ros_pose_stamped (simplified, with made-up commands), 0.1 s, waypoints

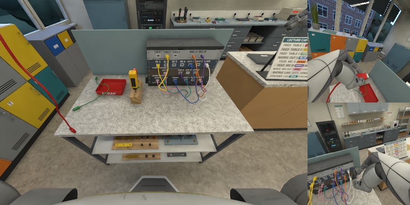R 517 -424 1340, 37 53 -76, 82 -57 0, 12, tips 15 31 134, 17 71 135, 7 47 80, -11 43 71. L 445 303 1422, 78 -12 -62, -16 -99 0, 7, tips 15 -32 134, 17 -62 136, 7 -48 67, -11 -46 60. Base. Head 0 48. Camera 132 -2 1411, 67 0 -74, 0 -100 0
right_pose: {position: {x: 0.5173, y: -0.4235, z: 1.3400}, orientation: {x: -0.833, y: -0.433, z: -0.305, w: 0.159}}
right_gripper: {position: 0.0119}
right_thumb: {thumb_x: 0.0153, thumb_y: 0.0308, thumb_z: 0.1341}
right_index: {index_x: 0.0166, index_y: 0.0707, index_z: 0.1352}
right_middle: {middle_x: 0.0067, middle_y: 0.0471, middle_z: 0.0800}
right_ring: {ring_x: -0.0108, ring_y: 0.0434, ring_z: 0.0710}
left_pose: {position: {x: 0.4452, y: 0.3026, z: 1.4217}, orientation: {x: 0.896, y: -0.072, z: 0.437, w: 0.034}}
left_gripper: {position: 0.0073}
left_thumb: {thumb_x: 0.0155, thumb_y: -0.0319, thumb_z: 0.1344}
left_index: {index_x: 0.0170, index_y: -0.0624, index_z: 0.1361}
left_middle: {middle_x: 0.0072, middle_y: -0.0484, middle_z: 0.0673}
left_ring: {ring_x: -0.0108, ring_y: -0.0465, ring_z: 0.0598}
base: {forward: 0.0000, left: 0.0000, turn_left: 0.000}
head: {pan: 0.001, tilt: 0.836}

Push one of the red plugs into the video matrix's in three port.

right_pose: {position: {x: 0.5172, y: -0.4229, z: 1.3402}, orientation: {x: -0.834, y: -0.432, z: -0.304, w: 0.157}}
right_gripper: {position: 0.0112}
right_thumb: {thumb_x: 0.0149, thumb_y: 0.0297, thumb_z: 0.1343}
right_index: {index_x: 0.0160, index_y: 0.0705, index_z: 0.1352}
right_middle: {middle_x: 0.0063, middle_y: 0.0466, middle_z: 0.0798}
right_ring: {ring_x: -0.0108, ring_y: 0.0434, ring_z: 0.0703}
left_pose: {position: {x: 0.4451, y: 0.3033, z: 1.4216}, orientation: {x: 0.895, y: -0.072, z: 0.439, w: 0.033}}
left_gripper: {position: 0.0000}
left_thumb: {thumb_x: 0.0214, thumb_y: -0.0488, thumb_z: 0.1305}
left_index: {index_x: 0.0200, index_y: -0.0456, index_z: 0.1301}
left_middle: {middle_x: 0.0071, middle_y: -0.0485, middle_z: 0.0673}
left_ring: {ring_x: -0.0108, ring_y: -0.0465, ring_z: 0.0597}
base: {forward: 0.0025, left: -0.0721, turn_left: 0.000}
head: {pan: 0.001, tilt: 0.833}
